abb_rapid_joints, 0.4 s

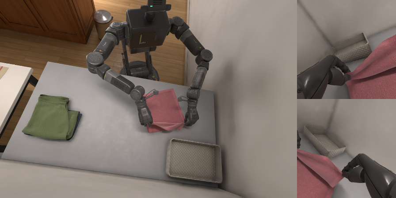R joints 110 35 -100 81 -118 46 -118, 710 -145 140, 25 19 -95, 97 2 26, 0, tips 17 44 125, 22 52 126, 8 50 126, -12 47 122, -27 49 110. L joints 93 26 -88 65 50 -41 58, 761 119 62, 29 -19 -94, -96 2 -29, 1, tips 14 -39 125, 21 -56 127, 8 -54 128, -12 -47 121, -28 -49 109. Torso joints 187. Base. Camera 873 -311 1039, -33 20 -92, 25 96 12
T_ROB_R: MoveAbsJ [109.8,35.4,-100.3,81.1,-118.2,45.9,-117.9], vmax, fine, tool0;
T_ROB_R: g_MoveTo 0.0;
T_ROB_R: Set_thumb [16.8,44.3,124.8];
T_ROB_R: Set_index [22.1,52.4,126.3];
T_ROB_R: Set_middle [7.5,50.4,126.2];
T_ROB_R: Set_ring [-12.2,46.5,121.9];
T_ROB_R: Set_little [-27.1,49.3,109.5];
T_ROB_L: MoveAbsJ [93.5,25.9,-88.4,65.2,49.9,-41.3,57.6], vmax, fine, tool0;
T_ROB_L: g_MoveTo 0.8;
T_ROB_L: Set_thumb [14.4,-39.0,125.1];
T_ROB_L: Set_index [20.6,-55.7,126.6];
T_ROB_L: Set_middle [8.1,-53.9,127.5];
T_ROB_L: Set_ring [-12.3,-47.0,121.2];
T_ROB_L: Set_little [-27.5,-48.8,109.1];
Set_torso [187.2];
Set_base [0.0,0.0,0.0];

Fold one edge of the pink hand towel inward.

T_ROB_R: MoveAbsJ [106.9,39.8,-101.2,92.0,-129.3,47.0,-107.2], vmax, fine, tool0;
T_ROB_R: Set_thumb [20.4,84.3,100.9];
T_ROB_R: Set_index [18.4,27.2,114.2];
T_ROB_R: Set_middle [4.6,38.6,119.4];
T_ROB_R: Set_ring [-12.2,47.0,121.9];
T_ROB_R: Set_little [-27.0,49.3,109.5];
T_ROB_L: MoveAbsJ [91.0,28.6,-87.8,70.6,41.8,-40.6,64.5], vmax, fine, tool0;
T_ROB_L: g_MoveTo 0.0;
T_ROB_L: Set_thumb [21.1,-81.8,100.7];
T_ROB_L: Set_index [19.3,-30.1,114.5];
T_ROB_L: Set_middle [4.7,-38.6,118.9];
T_ROB_L: Set_ring [-12.3,-46.7,121.1];
T_ROB_L: Set_little [-27.7,-49.1,109.1];
Set_base [0.1,0.0,0.0];
